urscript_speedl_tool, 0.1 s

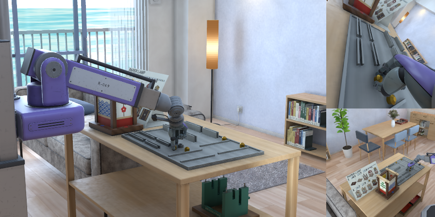R 44 596 2016, 0 100 0, 13 0 99, 13, tips 15 32 122, 24 60 122, 7 60 123, -8 29 70, -16 31 61. Base. Camera 1399, 0 21 98, 100 1 0

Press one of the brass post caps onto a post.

speedl(in_tool([0.010, 0.013, -0.077, 0.00, 0.00, 0.00]), a=5)
rq_move(255)
set_thumb([0.000, 0.000, 0.000])
set_index([0.000, 0.000, 0.000])
set_middle([0.000, 0.000, 0.000])
set_ring([0.000, -0.003, -0.011])
set_little([-0.003, -0.001, -0.010])
set_base([0.000, 0.000, 0.00])
